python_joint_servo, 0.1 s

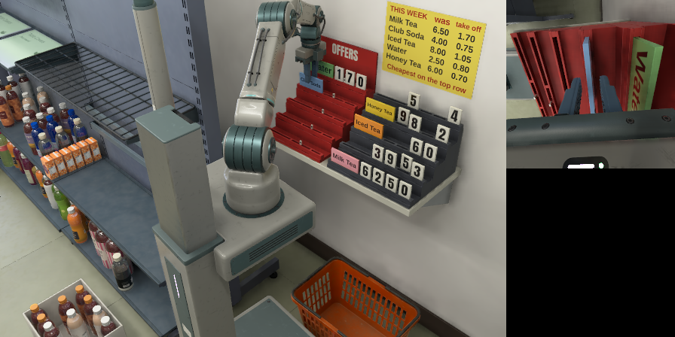R joints -37 51 -7 63 5 66 -64, 606 361 186, 0 0 -100, 100 8 0, 25. Torso joints 576. Base. Camera -551 -884 1016, 46 67 -58, 79 -61 -7
arm.servo_j([-0.643, 0.892, -0.114, 1.099, 0.091, 1.154, -1.113])
arm.gripper.move(0.025)
torso.move(0.576)
base.move(0.000, 0.000, 0.000)

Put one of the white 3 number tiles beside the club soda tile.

pass
